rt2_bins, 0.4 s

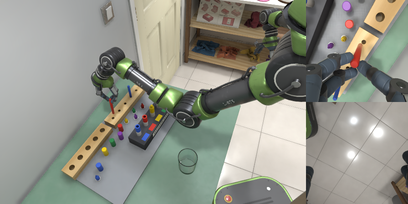R 660 -186 82, 0 0 -100, 100 0 0, 126, tips 0 -75 146, 12 74 147, -12 74 147. L 500 684 192, -1 -3 -100, 31 95 -3, 1, tips 0 8 145, 12 -14 147, -12 -6 146. Base. Camera -204 572 935, 64 -8 -76, -20 -98 -8

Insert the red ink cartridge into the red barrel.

0 128 128 128 128 128 128 0 128 128 128 128 128 128 128 128 128 93 67 154 126 132 128 255 128 128 128 128 127 128 128 128 128 128 128 128
